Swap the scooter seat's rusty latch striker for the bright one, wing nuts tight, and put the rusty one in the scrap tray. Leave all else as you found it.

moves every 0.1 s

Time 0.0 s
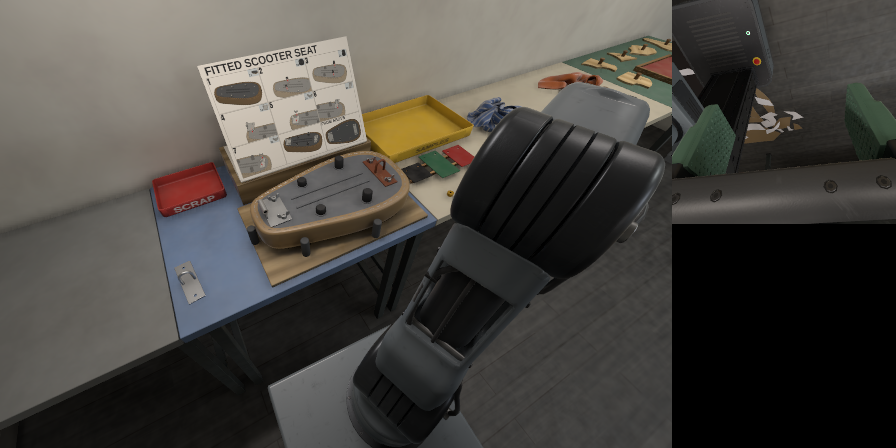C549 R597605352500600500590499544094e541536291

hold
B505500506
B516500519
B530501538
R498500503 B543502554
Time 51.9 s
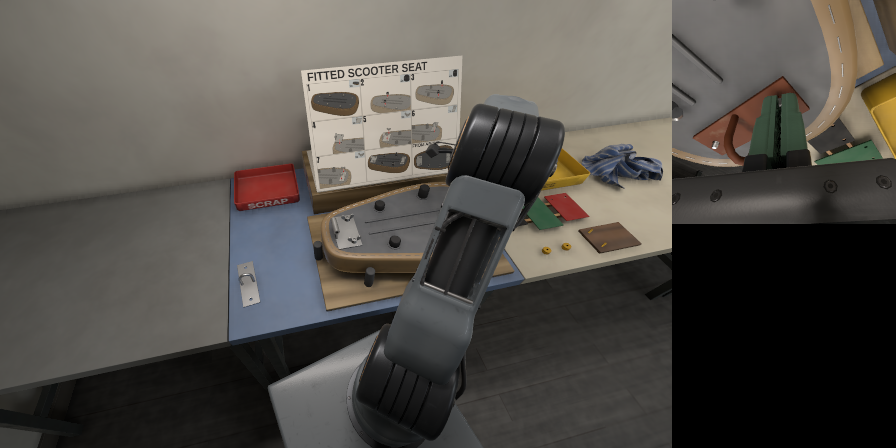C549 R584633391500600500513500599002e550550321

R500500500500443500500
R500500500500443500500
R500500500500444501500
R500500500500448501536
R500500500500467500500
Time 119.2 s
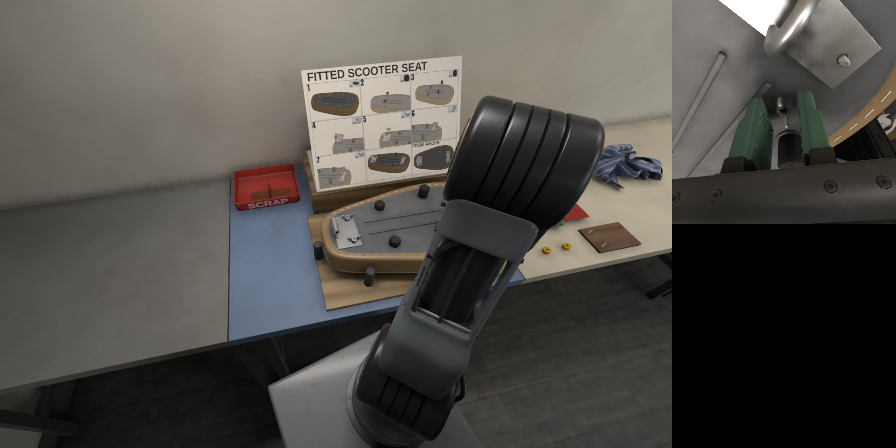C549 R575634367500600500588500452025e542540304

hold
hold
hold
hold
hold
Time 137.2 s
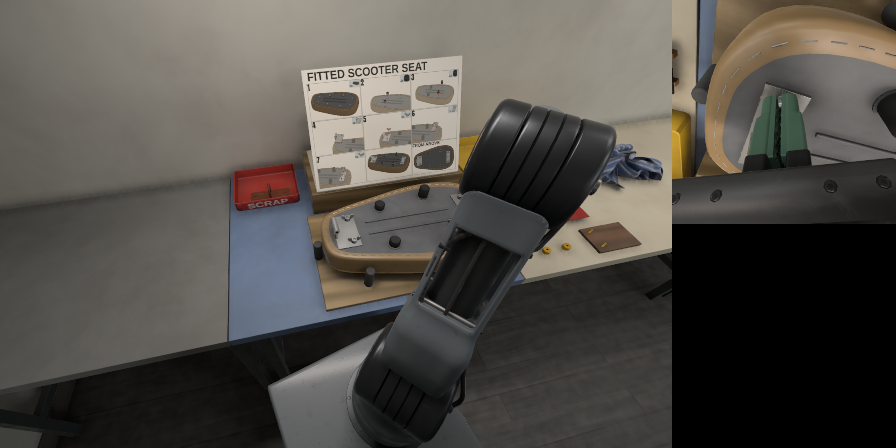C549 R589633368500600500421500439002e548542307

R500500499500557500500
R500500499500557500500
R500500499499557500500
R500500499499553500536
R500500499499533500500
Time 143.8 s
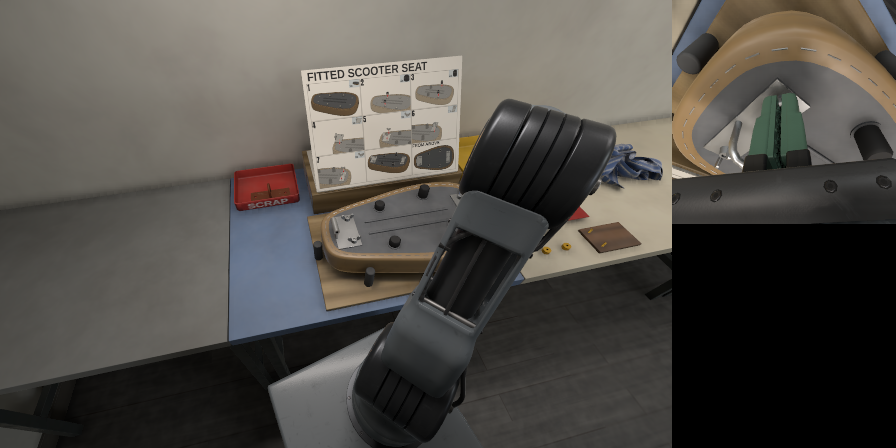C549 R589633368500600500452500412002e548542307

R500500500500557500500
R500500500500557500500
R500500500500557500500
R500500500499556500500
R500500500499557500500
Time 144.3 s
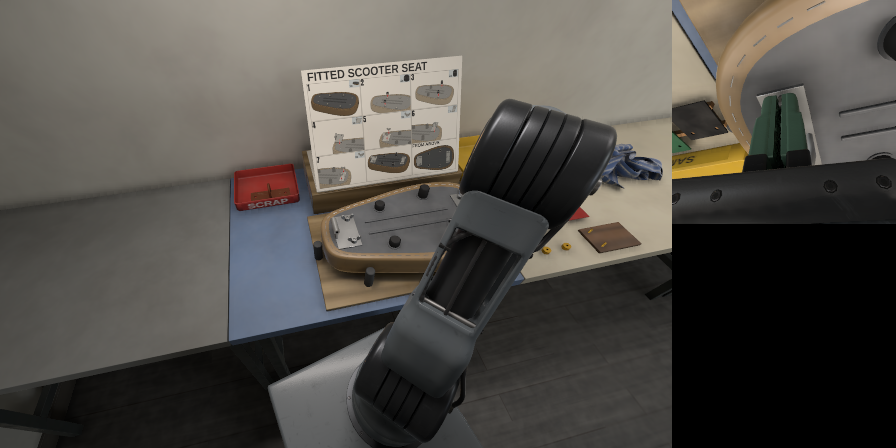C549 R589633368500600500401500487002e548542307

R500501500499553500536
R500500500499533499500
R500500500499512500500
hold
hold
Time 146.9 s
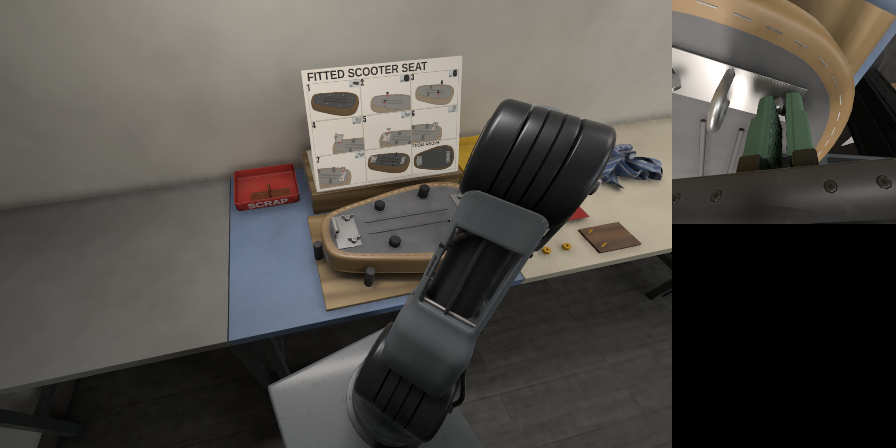C549 R589633368500600500569500427004e548542307

R500500500500519500500
R500500500500540500500
R500500500500550500500
R500500500499552500500
R500500500499552500500
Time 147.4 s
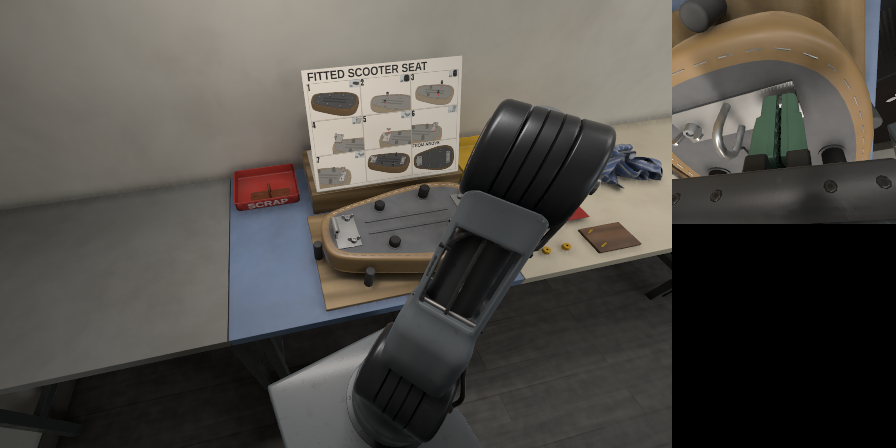C549 R589633368500600500499500400002e548542307

R500500500500551500500
R500500500500552499500
R500500500500552499500
R500500500500551499500
R500500500499551499500
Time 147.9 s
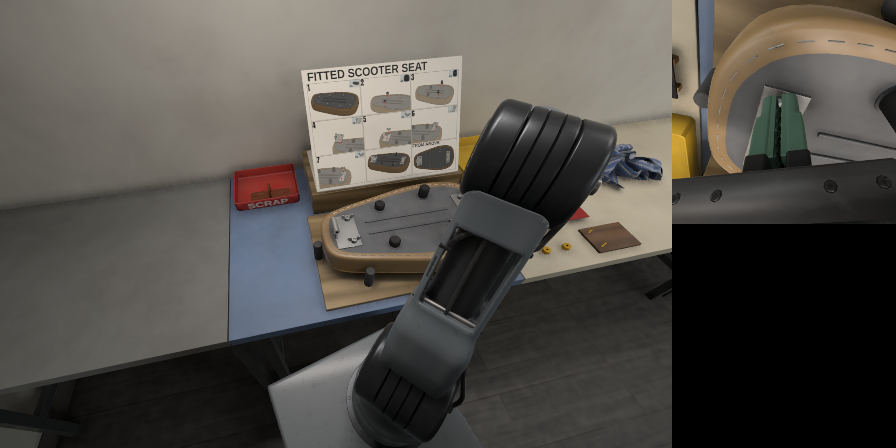C549 R589633368500600500419500442002e548542307

R500500501499552500500
R500500501499549500500
R500500501499531499500
R500500501499514499500
hold
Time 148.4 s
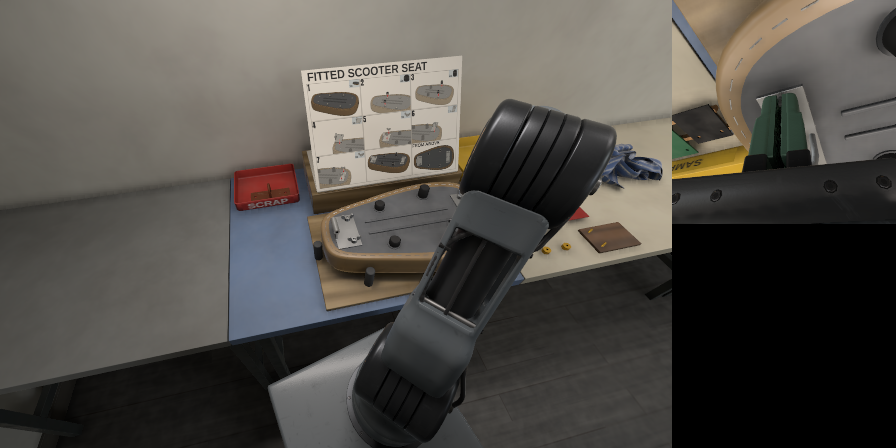C549 R589633368500600500400500493003e548542307

hold
R500500501499502500522
hold
hold
hold
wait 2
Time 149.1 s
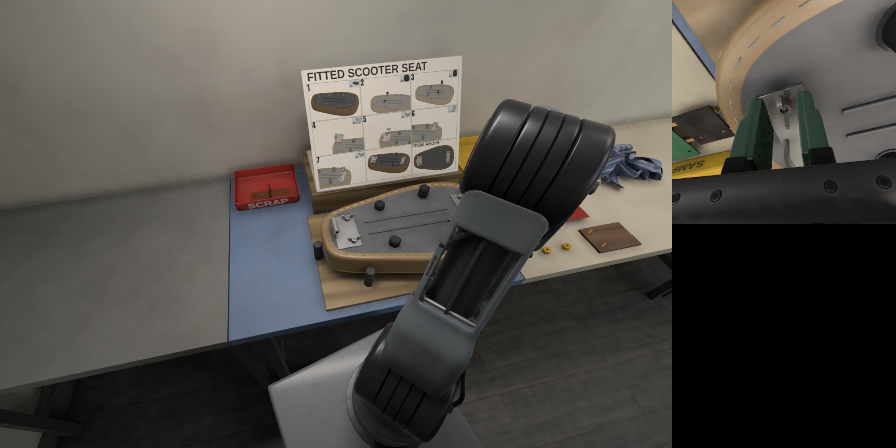C549 R589633368500600500400500494025e548542307

R500498500
R500487500
R501475499
R507466495501502500500
R515464490500504500536
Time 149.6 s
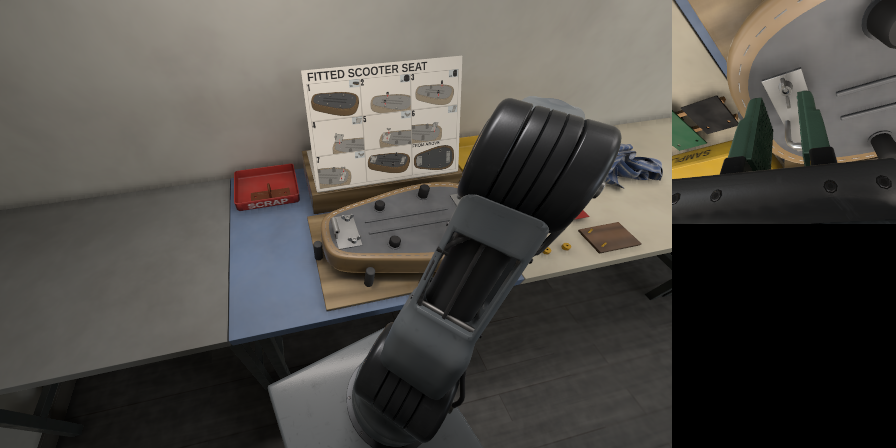C549 R590624368500600500400500496025e547541304

R525471484500508500500
R532481479500510500500
R535486476500511500500
R534487477500510500500
R528489481500509500500
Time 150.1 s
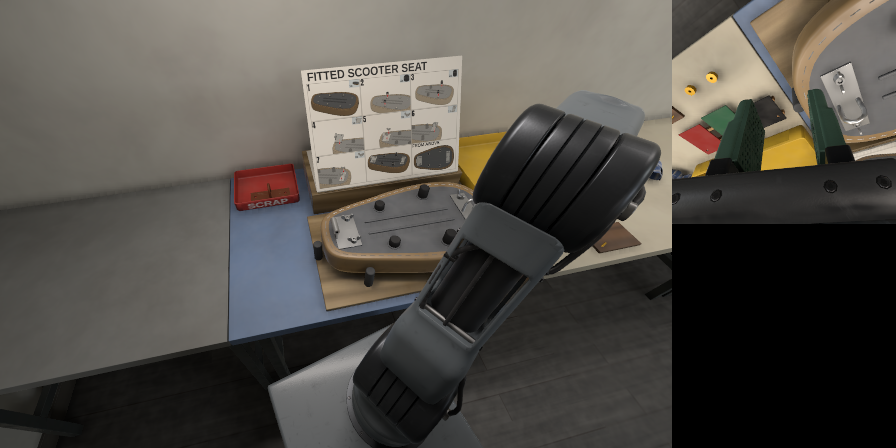C549 R606613357500600501401500513044e549540299

R521493486499507499500
R511496492
R504499498500501500500
hold
hold
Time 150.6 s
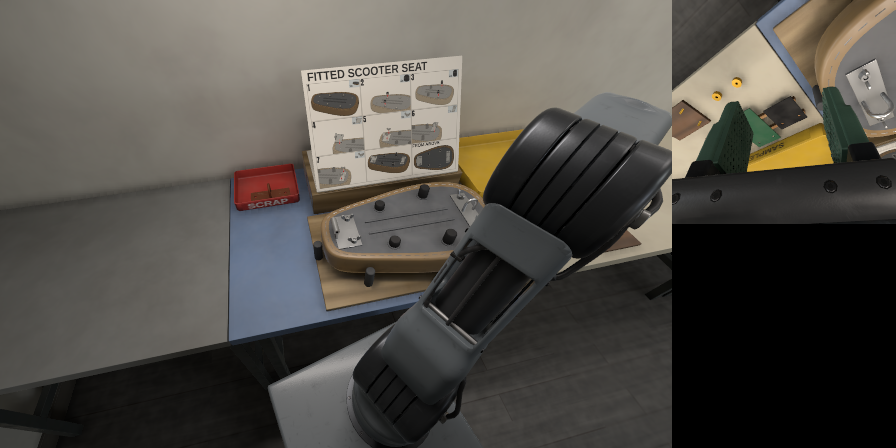C549 R612611353500600500402500519061e551540298

hold
hold
hold
hold
hold
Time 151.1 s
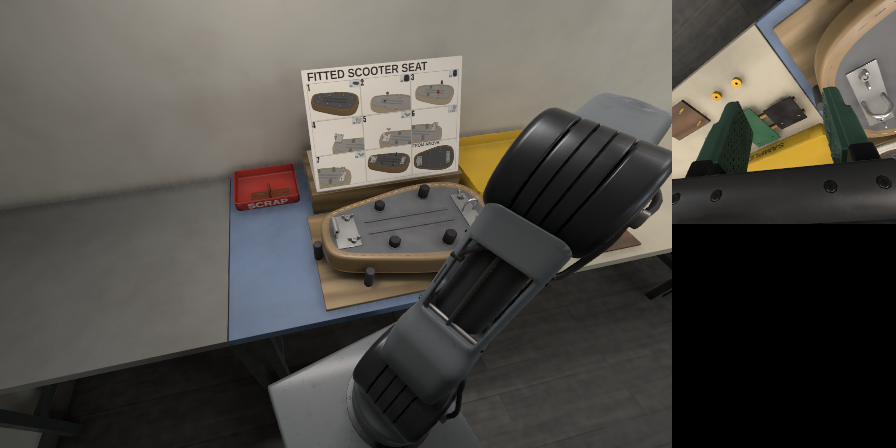C549 R612611353500600500402500519061e551540298

hold
hold
hold
hold
hold
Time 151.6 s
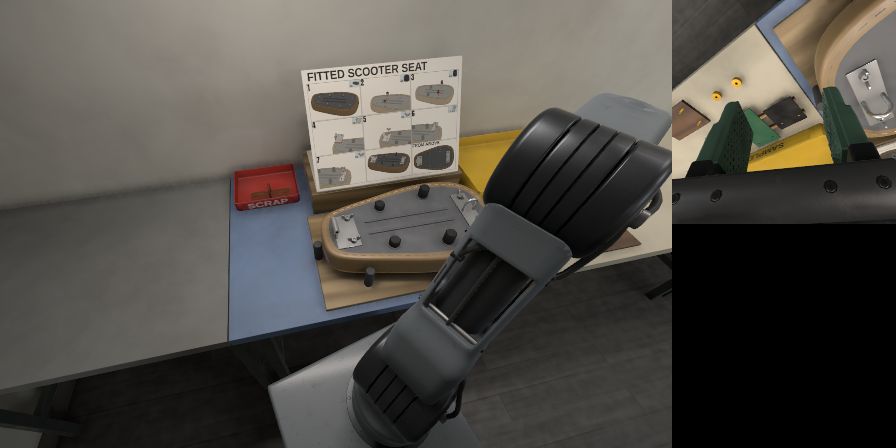C549 R612611353500600500402500519061e551540298

done
